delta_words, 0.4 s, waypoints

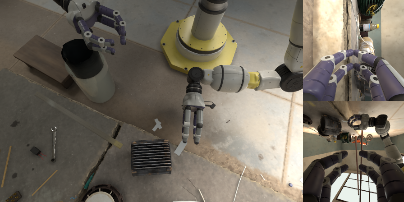R -141 536 513, 75 17 -63, 64 0 77, 39, tips 29 -33 235, 29 33 235, -29 33 235, -29 -33 234. L 207 863 182, -12 20 -97, -11 -98 -18, 0, tips 29 9 236, 29 -10 236, -29 -11 236, -29 10 236. Camera 1072, 1 91 41, 100 -1 0

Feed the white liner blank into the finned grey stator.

R right 0 tipaway 0t500500500i500500500m500500500r500500500 L right 15 up 57 away 15 tipaway 7t500488495i500519492m500519491r500481491
